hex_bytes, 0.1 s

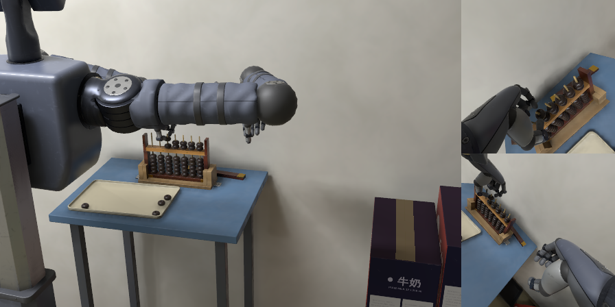R 37 630 1614, 0 100 0, 1 0 100, 33, tips 15 23 125, 21 71 125, 4 71 126, -12 72 122, -28 73 109. L -221 710 1797, 0 100 0, -41 0 -91, 13, tips 18 -27 107, 18 -66 107, 7 -45 62, -10 -43 56, -22 -42 51. Camera 1707, -1 39 92, 100 2 0

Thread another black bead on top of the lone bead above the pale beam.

800800800800800800A778008008008008008008008008008008008008008008007DD86F7897FF7FF862D89800800800800800800800807821801809810800800800
